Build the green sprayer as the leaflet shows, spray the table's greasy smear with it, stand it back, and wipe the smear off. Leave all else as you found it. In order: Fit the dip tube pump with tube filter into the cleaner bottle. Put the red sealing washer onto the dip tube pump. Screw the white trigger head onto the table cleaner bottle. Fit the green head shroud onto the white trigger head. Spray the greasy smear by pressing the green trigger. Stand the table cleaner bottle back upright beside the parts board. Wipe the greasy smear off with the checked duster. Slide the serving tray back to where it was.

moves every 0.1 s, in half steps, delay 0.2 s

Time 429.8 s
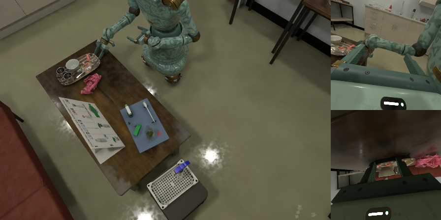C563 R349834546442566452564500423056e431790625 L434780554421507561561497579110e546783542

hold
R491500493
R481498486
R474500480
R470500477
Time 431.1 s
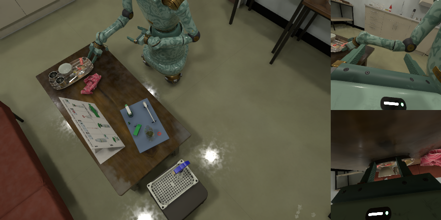C563 R337834536442566452564500423057e418789615 L434780554421507561561497579110e546783542

R534460545502474502500
R534458549504454502500
R532462547506438499500
R532464545508428499500
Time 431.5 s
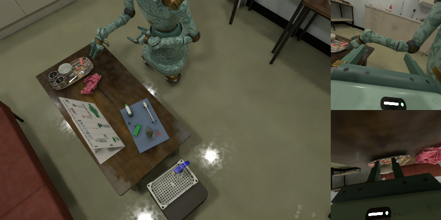C563 R342828542446566447571501429031e421790624 L434780554421507561561497579110e546783542

R530466546508422497500
R528468548508422497500
R528466548508422497500e398430569
R528466548508424497500
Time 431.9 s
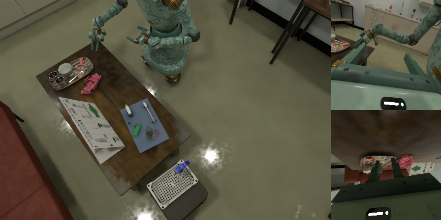C563 R349821553477570432596504472030e401785650 L434780554421507561561497579110e546783542

R528464548506424497500
R526466546506426499500
R524470542506432499500
R521474536506442497500
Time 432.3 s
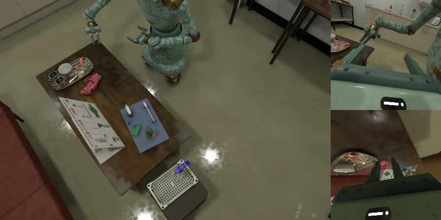C563 R355814563517574435596503528030e382771662 L434780554421507561561497579110e546783542

R517478529506456497500
R510484521504468500500
R505492512502482500500
hold
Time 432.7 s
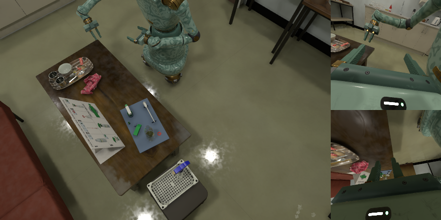C563 R359809571542576450576501565030e373763661 L434780554421507561561497579110e546783542

hold
hold
B500501500
B501505499
